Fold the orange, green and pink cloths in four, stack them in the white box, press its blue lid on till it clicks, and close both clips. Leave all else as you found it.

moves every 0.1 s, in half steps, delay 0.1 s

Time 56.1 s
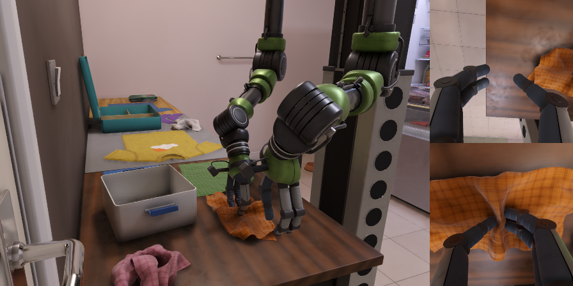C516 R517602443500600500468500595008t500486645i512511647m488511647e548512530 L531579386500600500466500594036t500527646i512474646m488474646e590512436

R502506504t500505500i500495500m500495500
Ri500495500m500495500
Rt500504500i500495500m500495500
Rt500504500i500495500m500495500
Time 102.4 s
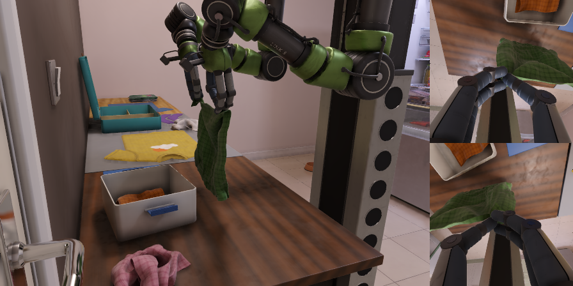C516 R487532483517599498481506598000t500485642i512494643m488494642e547512533 L504532434514598513455495589000t500511644i512500646m488502644e582512428

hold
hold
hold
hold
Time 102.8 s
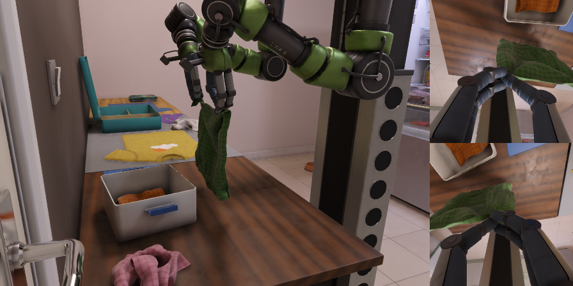C516 R487532483517599498481506598000t500485642i512494643m488494642e547512533 L504532434514598513455495589000t500511644i512500646m488502644e582512428

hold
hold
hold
R494518498503496499500 L492518497499504497500
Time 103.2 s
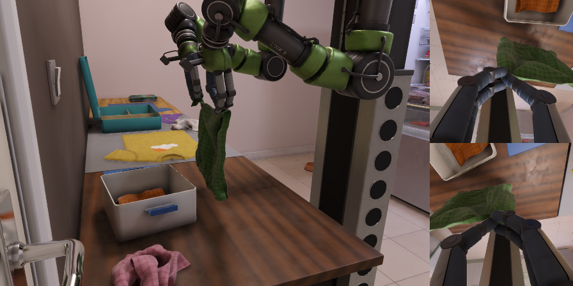C516 R487532483517599498481506598000t500485642i512494643m488494642e547512533 L504532434514598513455495589000t500511644i512500646m488502644e582512428

R486540495505492496500 L486540495499508494500
R489568495508486496500 L488568497497512493500
R501586498508484496500 L502586501496514492500
R532594510507486497500 L531596511495512497500
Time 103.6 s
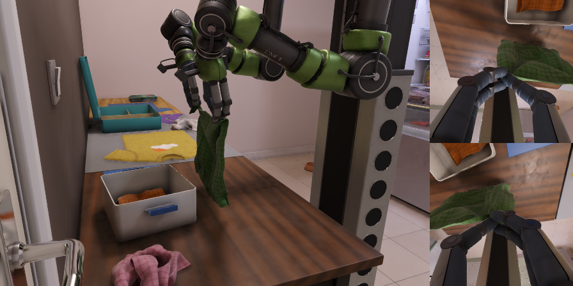C516 R485539483519598501477503597000t500485642i512494643m488494642e546512532 L502539433518598511459497591000t500511644i512500646m488502644e580512428

R560596522504488501500 L560596522496510499500
R582594529501492503500 L582594529497508505500
R590592532499492504500 L590592532497506505500
R591590533499492504500 L591590533497504508500
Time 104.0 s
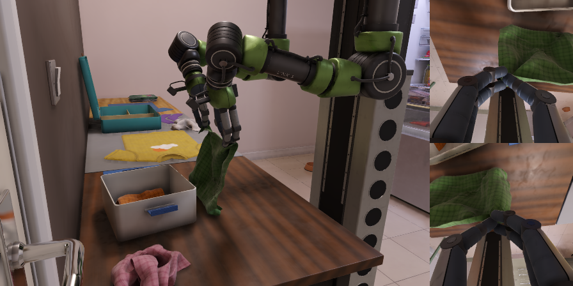C516 R496556486519598505470501595000t500485642i512494643m488494642e558512538 L513556437518598508464499593000t500511644i512500645m488502644e594512431

R591588533501494506500 L591588533496504507500
R595582535499496509500 L596582534496504509500
R603572536497496512500 L603570536495502511500
R613554540495498511500 L614554539497502512500
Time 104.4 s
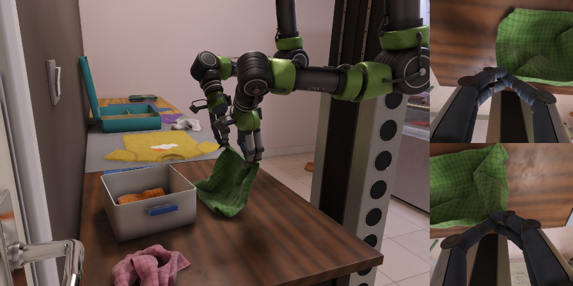C516 R511570492514599505467500594000t500485642i512494643m488494642e573509546 L528570442514599505466500594000t500511644i512500645m488502644e612508432

R621536543496498509500 L621536543496500509500
R619518545498500506500 L622520541498500506500
R612508542 L614508539
R593502534 L594502532
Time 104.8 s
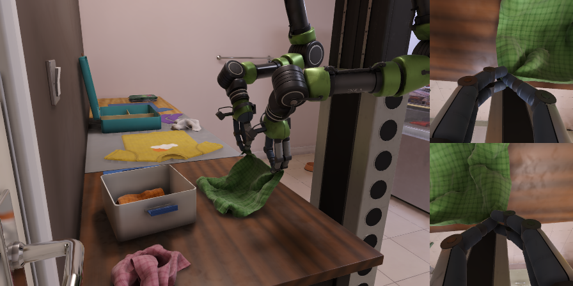C516 R528575498510599504466500594000t500485642i512494643m488494642e585503556 L545575448510599503467500594000t500511644i512500645m488502644e627502429

R570500526 L571500524
R542500516 L541500514
L520500506
hold
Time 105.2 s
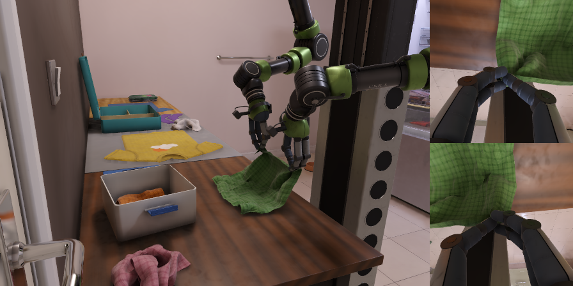C516 R539575502510599504467500594000t500485642i512494643m488494642e593495567 L556575452510599503467500594000t500511644i512500645m488502644e638495421

hold
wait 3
R499500497 L497500501
hold
hold
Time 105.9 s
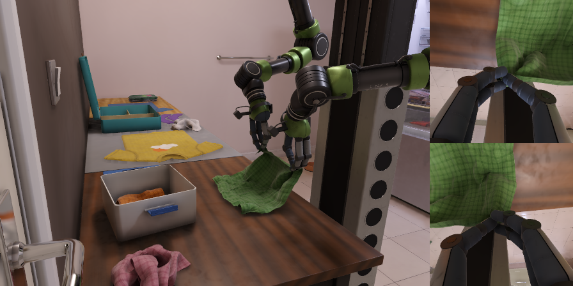C516 R539575502510599503467500594000t500485642i512494643m488494642e593495567 L556575452510599504466500594000t500511644i512500645m488502644e638495421

R498500499
hold
hold
R478504497499500502500 L479504498498500503500
R455510496498500506500 L456510494498500506500
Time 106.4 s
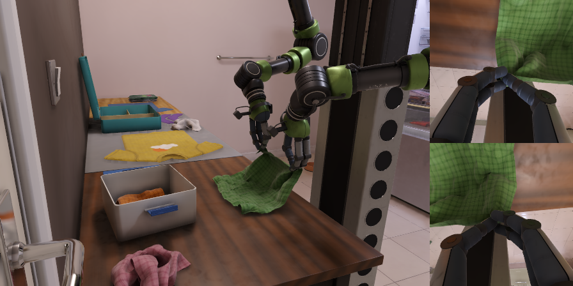C516 R539575501510599503467500594000t500485642i512494643m488494642e593495567 L556575452510599503467500594000t500511644i512500645m488502644e638495421

R426518491496500509500 L426520491496500509500
R410528487497500512500 L406528485497500512500
R397540481495500514500 L397540481495502514500
R398552476494500515500 L396552475494502515500
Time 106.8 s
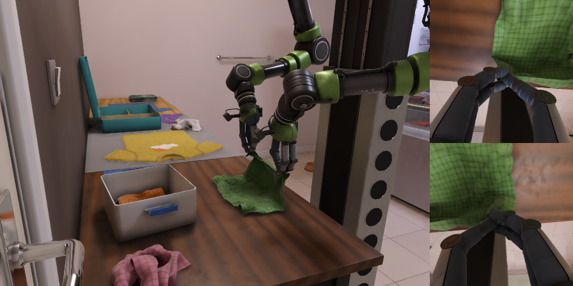C516 R526579499504600501467500594000t500485642i512494643m488494642e590501556 L543579450504600501467500594000t500511644i512500645m488502644e629501425

R404564474495500514500 L404564474495500514500
R413574472497500512500 L413572472497500512500
R421580473 L423578472497500508500
R434580477 L433580474
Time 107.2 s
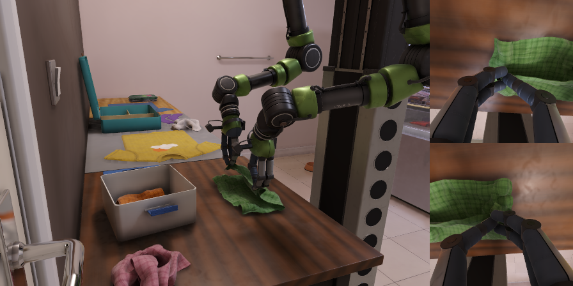C516 R511590495497600499467500594000t500485642i512494643m488494642e579506548 L528590446497600499467500594000t500511644i512500645m488502644e616507429

R449570482501500498500 L450572481499500497500
R465556488502500494500 L466558489502500494500
R482536495 L482536495502500494500
R492518497
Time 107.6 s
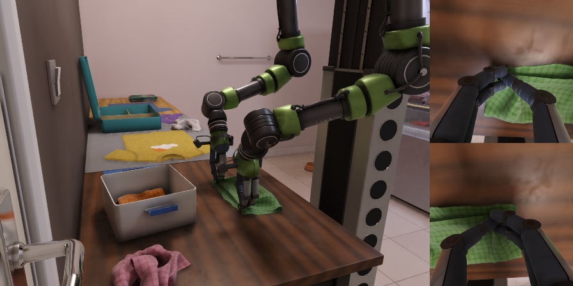C516 R503601493500600500467500594000t500485642i512494643m488494642e569510543 L520601443499600500467500594000t500511644i512500645m488502644e605510430

hold
hold
hold
hold
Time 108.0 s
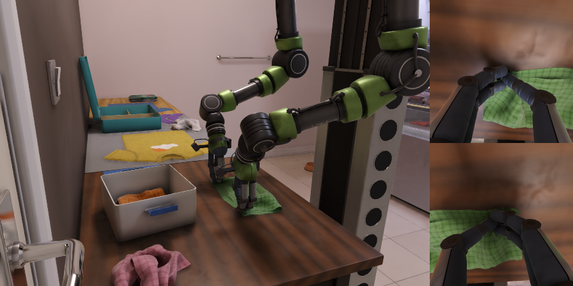C516 R503601492500600500467500594000t500485642i512494643m488494642e568510542 L520602443500600500467500594000t500511644i512500645m488502644e604510430

hold
R502498501t500521490i500486491m500488493 L500498500t500474485
R502496501t500513494i500497496m500498498 L500496500t500484491i500509494m500505496
R502492501t500498500i500518502m500517503 L502492501t500503499i500487500m500485502
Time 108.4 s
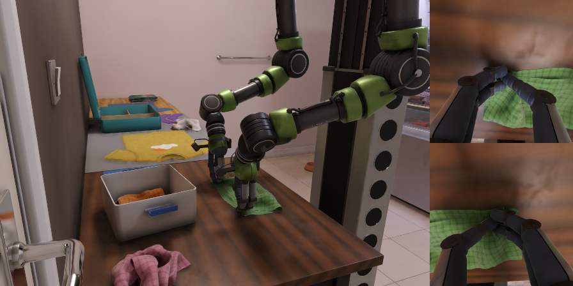C516 R503601493500600500467500594000t500485642i512494643m488495642e569510542 L520601443500600500467500594000t500511644i512500645m488501644e605510430

R502488501t500486503i500533503m500531504 L503490499t500518501i500478501m500476503
R502486501t500482504i500531504m500528504 L503486499t500522502i500471502m500474503
R502480501t500486503i500523502m500522502 L500482500t500517502m500479502
R500464500t500494501i500510501 L502468501t500507500i500489500m500489500
